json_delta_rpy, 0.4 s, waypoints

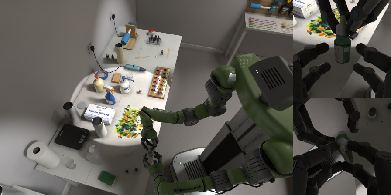R 465 -120 203, 0 47 -88, 79 -55 -29, 10, tips 18 -12 146, 18 14 146, -18 5 142, -18 -5 142. L 477 -75 166, 0 -88 -47, -100 0 0, 41, tips 19 28 146, 18 -28 147, -18 -27 146, -18 27 146. Base. Camera 611 261 1328, -16 -55 -82, -96 27 1

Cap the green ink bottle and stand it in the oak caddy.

{"right": {"position": {"x": -12.0, "y": -141.5, "z": -2.3}, "rotation": {"roll": -5.5, "pitch": 3.3, "yaw": -8.5}, "grip": 0.00, "thumb": {"thumb_x": 0.4, "thumb_y": 29.4, "thumb_z": -18.3}, "index": {"index_x": 0.0, "index_y": -43.9, "index_z": -30.0}, "middle": {"middle_x": 0.0, "middle_y": -30.7, "middle_z": -22.0}, "ring": {"ring_x": 0.0, "ring_y": 30.7, "ring_z": -22.0}}, "left": {"position": {"x": 0.2, "y": 34.6, "z": 18.2}, "thumb": {"thumb_x": -0.3, "thumb_y": 0.5, "thumb_z": 0.0}, "index": {"index_x": 0.0, "index_y": -0.6, "index_z": 0.8}, "middle": {"middle_x": 0.0, "middle_y": -0.9, "middle_z": 0.4}, "ring": {"ring_x": 0.0, "ring_y": 0.2, "ring_z": -0.3}}, "base": {"forward": 0.0, "left": 0.1, "turn_left": 0.0}}
